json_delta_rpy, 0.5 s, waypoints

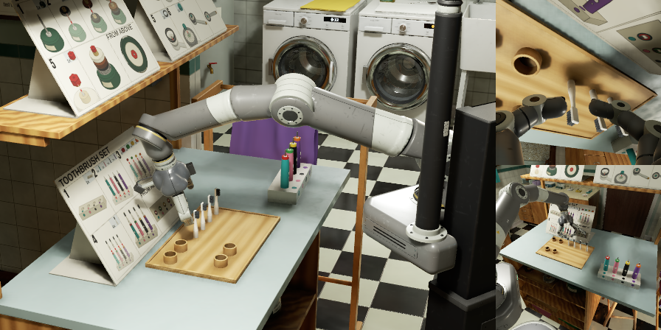R 553 441 925, 1 -34 -94, 94 -32 13, 26, tips 0 -26 158, 30 125 157, 0 23 160, -30 123 158. Camera -1172 1296 1867, 79 -48 -38, -52 -86 0

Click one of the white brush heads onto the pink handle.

{"arm": {"position": {"x": -8.9, "y": -19.8, "z": -46.4}, "rotation": {"roll": 0.1, "pitch": -0.1, "yaw": 0.0}, "thumb": {"thumb_x": 0.0, "thumb_y": 0.2, "thumb_z": 0.0}, "index": {"index_x": 0.0, "index_y": 0.2, "index_z": 0.0}, "middle": {"middle_x": 0.0, "middle_y": 0.2, "middle_z": -0.3}, "ring": {"ring_x": 0.0, "ring_y": 1.9, "ring_z": -0.6}}}
